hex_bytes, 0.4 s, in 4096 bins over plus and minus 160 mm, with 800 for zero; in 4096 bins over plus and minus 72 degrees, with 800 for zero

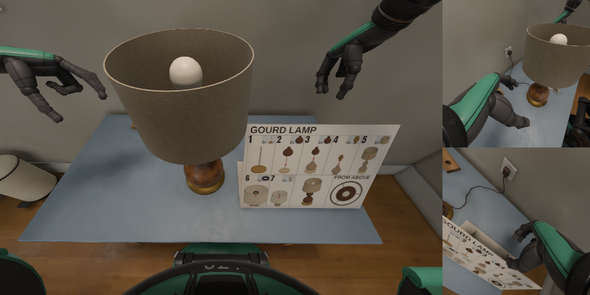R 274 209 334, 4 94 -35, -9 35 93, 46, tips 15 16 124, 23 77 126, 6 77 125, -10 40 66, -21 39 59. L -306 198 266, 47 82 -33, -57 0 -82, 79, tips 15 0 125, 24 -93 126, 6 -93 125, -10 -40 66, -21 -39 59. Base. Head 0 45. Camera 550, 0 80 60, 100 0 0

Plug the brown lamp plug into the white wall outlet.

done
